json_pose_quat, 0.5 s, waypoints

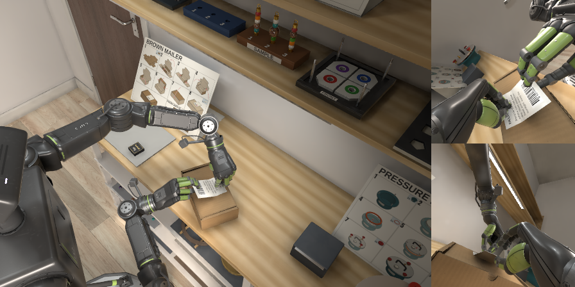R 481 89 914, 91 -9 -41, 40 -14 91, 22, tips 15 27 125, 23 64 125, 6 64 125, -10 40 66, -22 39 59. L 574 85 883, -1 -1 -100, 0 100 -1, 0, tips 14 -43 120, 25 -47 125, 4 -47 123, -10 -42 60, -22 -40 55. Base. Camera 261 -518 1876, 29 59 -75, 89 -45 0
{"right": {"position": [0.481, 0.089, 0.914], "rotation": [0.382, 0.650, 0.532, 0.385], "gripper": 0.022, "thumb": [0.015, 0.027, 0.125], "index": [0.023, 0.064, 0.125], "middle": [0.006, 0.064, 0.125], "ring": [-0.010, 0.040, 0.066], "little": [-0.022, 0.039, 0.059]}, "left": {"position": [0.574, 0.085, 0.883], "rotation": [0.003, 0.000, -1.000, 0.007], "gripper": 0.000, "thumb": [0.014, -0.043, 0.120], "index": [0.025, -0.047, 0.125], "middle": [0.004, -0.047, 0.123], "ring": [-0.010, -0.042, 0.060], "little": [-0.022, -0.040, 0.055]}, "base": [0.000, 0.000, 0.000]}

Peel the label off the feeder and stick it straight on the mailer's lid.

{"right": {"position": [0.455, 0.094, 0.913], "rotation": [0.380, 0.650, 0.533, 0.386], "gripper": 0.019, "thumb": [0.015, 0.030, 0.124], "index": [0.024, 0.064, 0.125], "middle": [0.006, 0.063, 0.125], "little": [-0.021, 0.039, 0.059]}, "left": {"position": [0.576, 0.088, 0.868], "rotation": [0.003, 0.003, -1.000, 0.002], "thumb": [0.013, -0.041, 0.121], "index": [0.027, -0.052, 0.126], "middle": [0.003, -0.053, 0.127], "little": [-0.021, -0.040, 0.054]}}
